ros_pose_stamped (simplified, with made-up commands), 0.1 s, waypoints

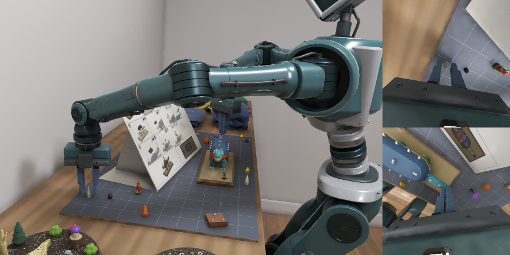R 375 -50 111, 1 0 -100, 92 -40 1, 1. L 542 453 33, 1 -1 -100, -83 -56 0, 22. Base. Camera -64 1092 461, 43 -86 -28, -89 -46 7
right_pose: {position: {x: 0.3752, y: -0.0504, z: 0.1109}, orientation: {x: 0.836, y: 0.549, z: 0.002, w: 0.003}}
right_gripper: {position: 0.0008}
left_pose: {position: {x: 0.5424, y: 0.4530, z: 0.0335}, orientation: {x: 0.883, y: -0.469, z: 0.006, w: 0.004}}
left_gripper: {position: 0.0224}
base: {forward: 0.0000, left: 0.0000, turn_left: 0.000}

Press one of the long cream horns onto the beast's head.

right_pose: {position: {x: 0.3753, y: -0.0504, z: 0.1109}, orientation: {x: 0.838, y: 0.546, z: -0.001, w: 0.001}}
right_gripper: {position: 0.0054}
left_pose: {position: {x: 0.5424, y: 0.4533, z: 0.0218}, orientation: {x: 0.883, y: -0.469, z: 0.003, w: -0.003}}
base: {forward: 0.0001, left: -0.0003, turn_left: 0.000}
